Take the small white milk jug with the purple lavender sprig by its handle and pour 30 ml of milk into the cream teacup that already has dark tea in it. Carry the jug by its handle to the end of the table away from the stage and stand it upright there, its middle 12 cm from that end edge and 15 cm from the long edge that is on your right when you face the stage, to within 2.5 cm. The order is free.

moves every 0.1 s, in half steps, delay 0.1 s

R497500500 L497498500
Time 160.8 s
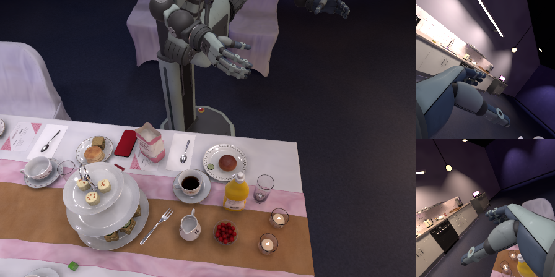C554 R524595381597521486489488401081t513490603i518589604m503590605r489590602e494575471 L611615478475494403405519523081t513510603i518411604m503411605r489410602e584617598

R496502498t500503501i500497501m500496500r500496500
R495508494503502500500t500507501i500493501m500493500r500493500
R492516488504506502500t500510501i500490501m500490500r500490500
R489526485507510505500t500511500i500490500m500489500r500490500
R485536478510514505500t500511500i500490500m500489500r500489500e533510486
R483546470514518506500t500511500i500490500m500489500r500489500e549516474
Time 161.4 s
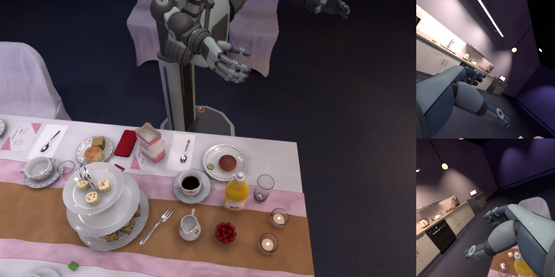C554 R523599379596523483485491402066t513500605i518578606m503579605r490579602e495575470 L611615478475494403405518523081t513510603i518411604m503411605r489410602e584617598

R482558462515520508500t500511500i500489500m500489500r500489500e551518470
R478568455518524508500t500511500i500489500m500489500r500489500
R474574454519528509500t500511500i500490500m500489500r500490500
R472576452521528511500t500505499i500497499m500498499r500494500
R474574454521528511500t501517496i500490498m500495499r500496500
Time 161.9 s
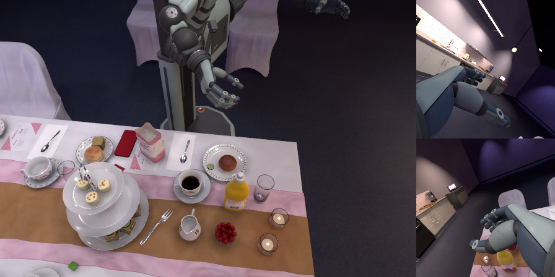C554 R518615368589533469466503406033t513516605i518562606m503562605r490562602e507580463 L611615478475494403405518523081t513510603i518411604m503411605r489410602e584617598

R475570455522528509500t500499500i500498500m500498500
R478564461522528509500t500498500i500501500m500500501
R479560465521528511500t501509498i500495499m500496499
R479556468522530512500t500499501i500501500m500499500
R479550471521530511500t500504500i500497500m500498500
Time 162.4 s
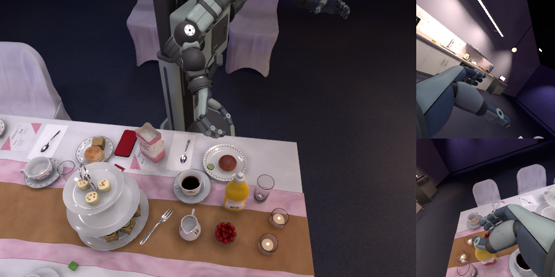C554 R511634356575549456443516420022t513523603i518557605m503558605r490558602e517587455 L611615478475494403405518523081t513510603i518411604m503411605r489410602e584617598

R480544475521528511500t499494502i500503501m500501501
R480544478521528511500
R480542478521528511500m500501500
R478542476521528511500t500498500
R480542475521528511500
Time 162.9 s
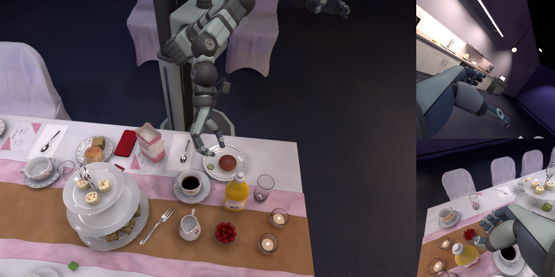C554 R506647349557565450422522441023t512522605i518557605m503558605r490558602e525595450 L611615478475494403405518523081t513510603i518411604m503411605r489410602e584617598

R481544477521528511500
R481544477521530511500
R478542476521528511500
R480544475522528509500
R480544475522528509500
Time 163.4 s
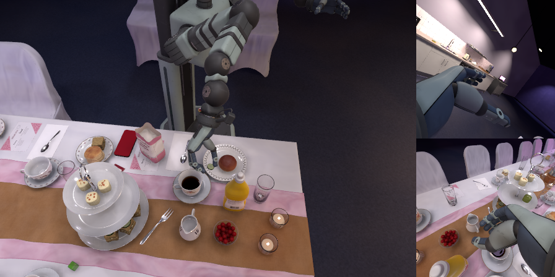C554 R500659343536580451408522468024t512521605i518558605m503558605r490558602e528602440 L611615478475494403405518523081t513510603i518411604m503411605r489410602e584617598

R481544477522528509500
R480542475521528511500
R480542475521528511500
R481542477519526509500
R483538478518524508500
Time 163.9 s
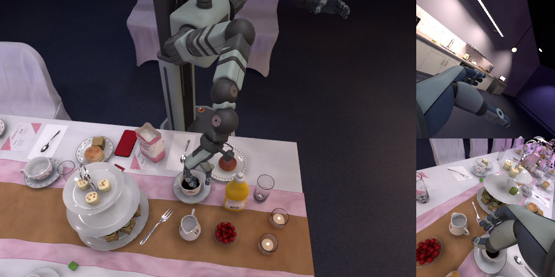C554 R495671336516591462401516498024t512521605i518558605m503558605r490558602e523609425 L611615478475494403405518523081t513510603i518411604m503411605r489410602e584617598

R484532482515522508500
R486526485512518508500
R489522488511514506500
R490514493508510503500
R493508495504506502500
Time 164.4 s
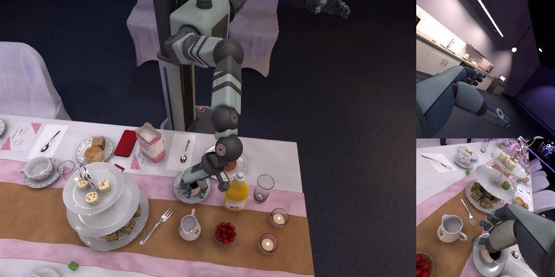C554 R491680331503596473402508518024t512521605i518558605m503558605r490558602e515616412 L611615478475494403405518523081t513510603i518411604m503411605r489410602e584617598

hold
R499500501500502500500
hold
hold
hold
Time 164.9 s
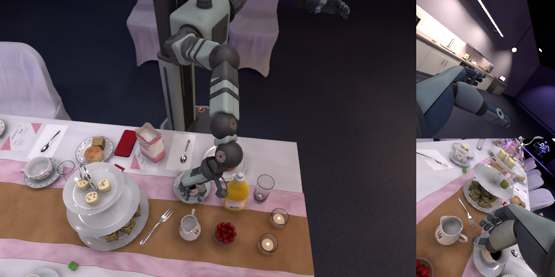C554 R490681330501597475403507522024t512521605i518558605m503558605r490558602e512618409 L611615478475494403405518523081t513510603i518411604m503411605r489410602e584617598

hold
hold
R498496504
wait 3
R499506501501500499500
R497514500
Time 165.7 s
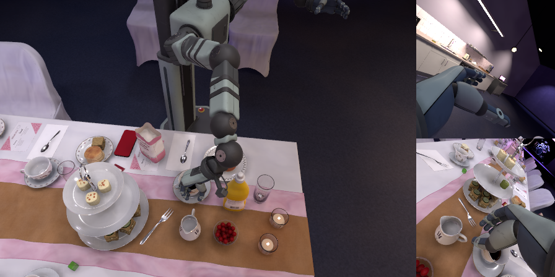C554 R490681331501597475403507521024t512521605i518558605m503558605r490558602e513617410 L611615478475494403405518523081t513510603i518411604m503411605r489410602e584617598

R494526500502498496500
R496538498505498493500
R493548498506498492500
R492552497505500493500
R493550498503500492500
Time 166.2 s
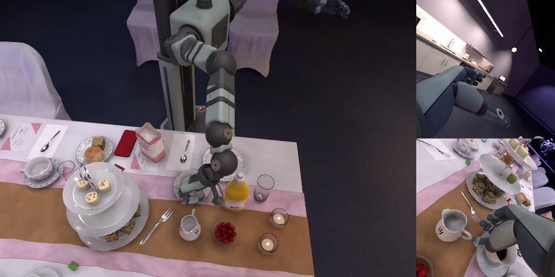C554 R489691330506597479403511521024t512521605i518558605m503558605r490558602e510621407 L611615478475494403405518523081t513510603i518411604m503411605r489410602e584617598

R497544500
R494536503
R493528504501498499500
R488518505500496500500
R484508504500492500500
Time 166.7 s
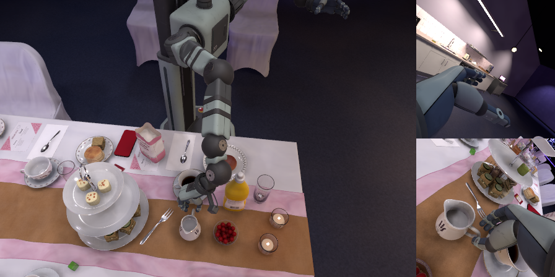C554 R488701330510598480403514520024t512521605i518558605m503558605r490558602e509626404 L611615478475494403405518523081t513510603i518411604m503411605r489410602e584617598

R484502504499486501500e511508503
R484500504499480501500
R484498504497476503500
R483498502494476503500
R484498501493474504500
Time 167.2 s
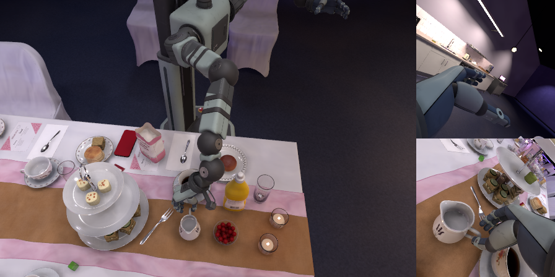C554 R484702330511597480401512504025t512521605i518558605m503558605r490558602e512627405 L611615478475494403405518523081t513510603i518411604m503411605r489410602e584617598

R484498501494474505500
R486496499491476505500
R486498499491476505500
R486498499488476505500
R485498498487478507500
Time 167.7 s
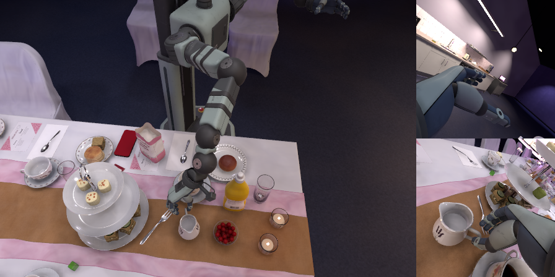C554 R480702329512596476402507480025t513521605i518558605m503558605r490558602e519629410 L611615478475494403405518523081t513510603i518411604m503411605r489410602e584617598

R486498499486478505500
R487498498486478505500e522524512
R487498498483480505500
R487498498481482503500
R487498498481482503500
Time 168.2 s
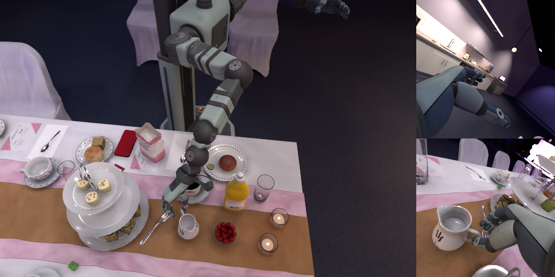C554 R477701328513593465408499461025t513521605i518558605m503558605r490558602e525634413 L611615478475494403405518523081t513510603i518411604m503411605r489410602e584617598

R490498498481484503500
R494500500480490502500
R497502500477498502500
R503502503477504502500
R507502505477508502500
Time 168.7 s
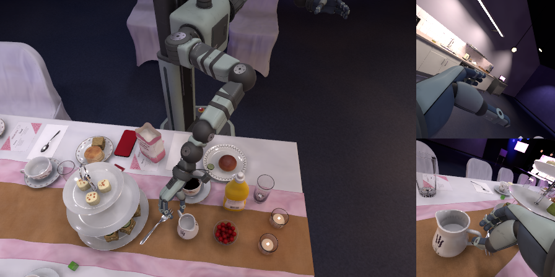C554 R476701327515585450412488454025t513521605i518558605m503558605r490558602e529639416 L611615478475494403405518523081t513510603i518411604m503411605r489410602e584617598

R510504505477510502500
R510504505477512502500
R507504505480512502500
R506504503483510502500
R504502502487508501500e509526513
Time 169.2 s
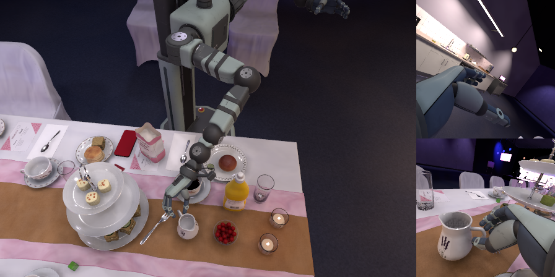C554 R478702327508574434409479465025t513521605i518558605m503558605r490558602e534646422 L611615478475494403405518523081t513510603i518411604m503411605r489410602e584617598

R504500502492504500500
hold
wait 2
R499500501
hold
R497502500
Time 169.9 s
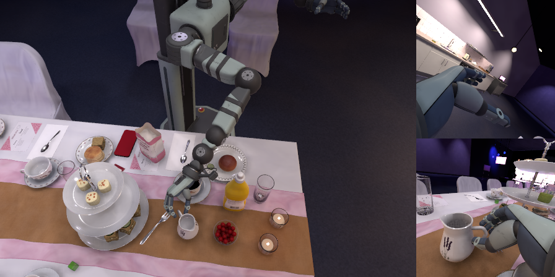C554 R479702327506571430408477469025t513521605i518558605m503558605r490558602e536650424 L611615478475494403405518523081t513510603i518411604m503411605r489410602e584617598

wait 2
R499498501
hold
Rt500503500i500498500m500498500r500498500
R496498501500494500500t500506500i500495500m500495500r500495500
R494498503500488500500r500495500
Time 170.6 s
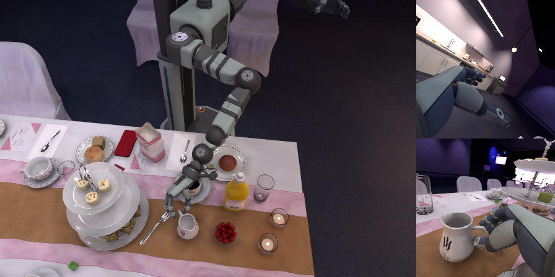C554 R479702327506571430408477468022t513522605i518557605m503557605r490557602e536650424 L611615478475494403405518523081t513510603i518411604m503411605r489410602e584617598

R494496503500486500500t500505500i500495500m500495500r500495500
R496496504499488499500t500505500i500495500m500495500r500495500
R497498503499492499500t500505500i500495500m500495500r500495500
Rt500505500i500495500m500495500r500494500
Rt500505500i500494500m500495500r500494500
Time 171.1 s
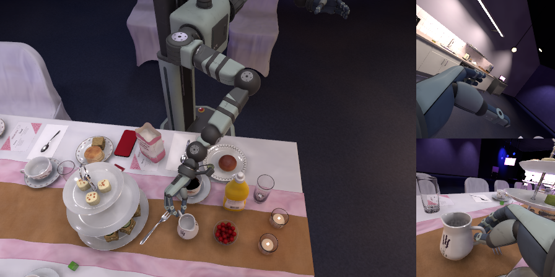C554 R478702328514570430411477460006t513530605i518549605m503549605r490549602e535650423 L611615478475494403405518523081t513510603i518411604m503411605r489410602e584617598

Rt500505500i500494500m500495500r500494500
hold
Rt501511496i499493497m500497498r500495500
Rt503525488i499486493m500494496
Rt505535478i498480488m501491494
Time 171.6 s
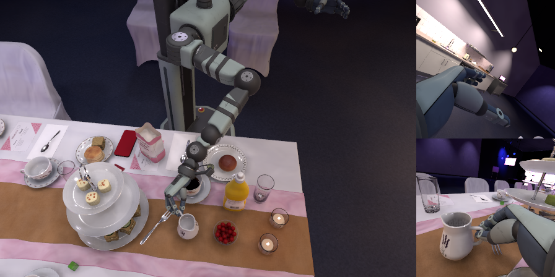C554 R478702328514570430411477460000t513535605i518543605m503545605r489541603e535650423 L611615478475494403405518523081t513510603i518411604m503411605r489410602e584617598

Rm501490494
Ri496482490m501490495r500499499
Rt506527482i497484491r501497499
hold
R499496501500500500500
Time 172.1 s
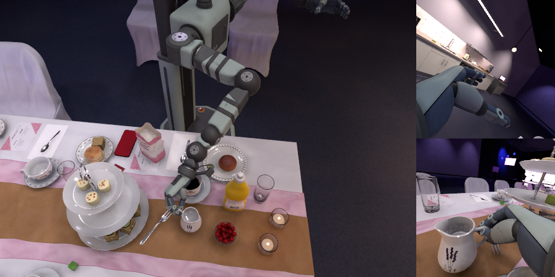C554 R478702328513571430411477460000t512542602i518541604m506544605r489541603e535650423 L611615478475494403405518523081t513510603i518411604m503411605r489410602e584617598

Rt504521488i498488494m498493496r502492496
Rt504518490i498490495m497494497r501493496
R499494501i498489495
R499490501499500499500r501496498
R499482501494500497500i498487494m501494497r501498499
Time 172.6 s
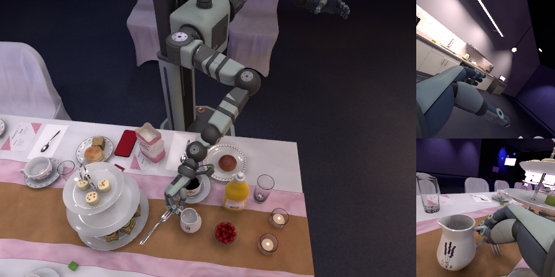C554 R478701327513571431411477460000t511542602i519542605m503543604r489538602e535650423 L611615478475494403405518523081t513510603i518411604m503411605r489410602e584617598

R497476503494502497500t505519489i497487493
R497472503494502497500t504518490i497488494r501497498
R500472503493502495500t505521488i497487493m501493496r501496498
R499478501t505524485i497486492m501492495r502495497e507498507
R499486501496500498500t506526483i497484491m500491495r502494497e504502504
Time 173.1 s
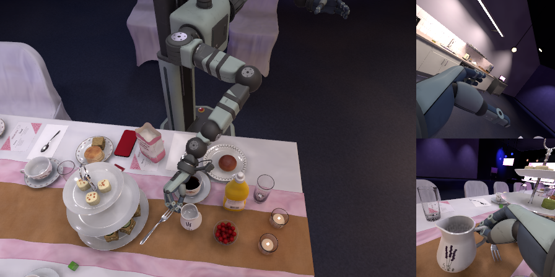C554 R478695328514567427410478462000t511542601i518540604m504543604r489539602e536647424 L611615478475494403405518523081t513510603i518411604m503411605r489410602e584617598

Re503502503
Ri498485492r501495497
hold
R499498501
Ri498484492
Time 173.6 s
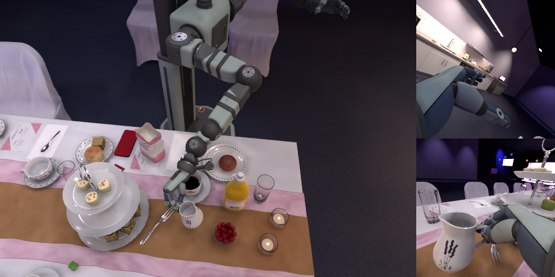C554 R478695328515566426410477462000t511544601i518540604m501542604r490537601e536647424 L611615478475494403405518523081t513510603i518411604m503411605r489410602e584617598

Rr500498499
Ri498484491m503491495
hold
Rr501497499
R500494503500500500500m502491495
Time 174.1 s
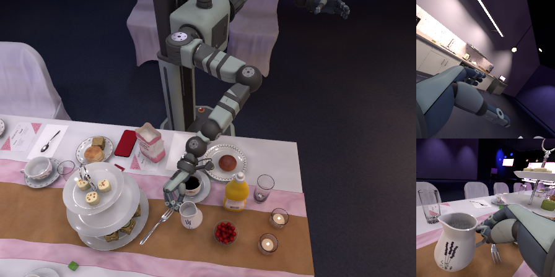C554 R478695328515566426410477462000t511544601i518540604m503542604r489537601e536647424 L611615478475494403405518523081t513510603i518411604m503411605r489410602e584617598

R498486504501500501500t506525483i498485492
R500476506503500506500
R500466506502502509500
R500454508505502512500t505527482
R499446514508502514500
